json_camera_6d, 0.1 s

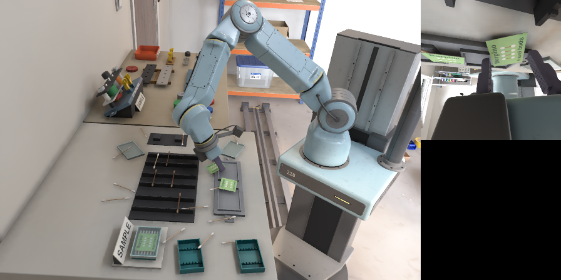R 30 78 1010, 41 73 55, -38 -41 83, 52. Camera 639, 5 -84 -54
{"arm": {"position": [0.030, 0.078, 1.010], "rotation": [-0.831, 0.547, -0.106, -0.376, -0.411, 0.830], "gripper": 0.052}}

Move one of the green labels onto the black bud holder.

{"arm": {"position": [0.030, 0.078, 1.010], "rotation": [-0.831, 0.547, -0.105, -0.376, -0.411, 0.831], "gripper": 0.044}}
